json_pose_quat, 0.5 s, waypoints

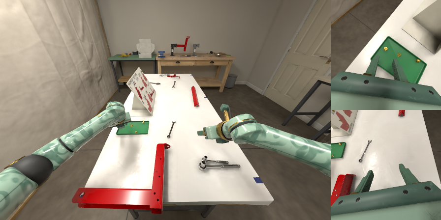R 546 -199 147, 66 13 -74, 21 -98 1, 72. L 676 265 74, 51 23 -83, 44 -90 3, 38. Base. Head 0 35. Camera 178 0 531, 82 0 -57, 0 -100 0
{"right": {"position": [0.546, -0.199, 0.147], "rotation": [0.034, -0.927, -0.098, -0.360], "gripper": 0.072}, "left": {"position": [0.676, 0.265, 0.074], "rotation": [0.054, -0.930, -0.219, -0.289], "gripper": 0.038}, "base": [0.000, 0.000, 0.000], "head": [0.001, 0.612]}

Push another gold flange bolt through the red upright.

{"right": {"rotation": [0.033, -0.928, -0.098, -0.358]}, "left": {"position": [0.721, 0.288, 0.049], "rotation": [0.090, -0.903, -0.331, -0.259], "gripper": 0.037}}
